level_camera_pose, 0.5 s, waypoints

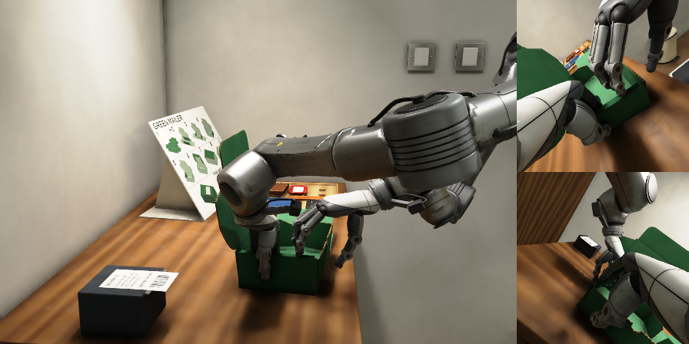R 116 388 1012, -37 93 -1, -93 -37 -2, 65, tips 12 10 134, 25 92 136, 6 91 135, -11 92 131. L 13 426 1017, -1 100 0, -20 0 -98, 6, tips 17 -39 132, 24 -60 135, 7 -62 134, -11 -62 131. Base. Camera 463, 0 22 98, 100 1 0
R529597503463593499407463498065t500500500i500500500m500500500r500500500 L503606504499600500480500402006t500500500i500500500m500500500r500500500 B500500500

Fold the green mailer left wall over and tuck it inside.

R529599503465594499406465498062t500499500i499494499 L503607504500600500480500402005
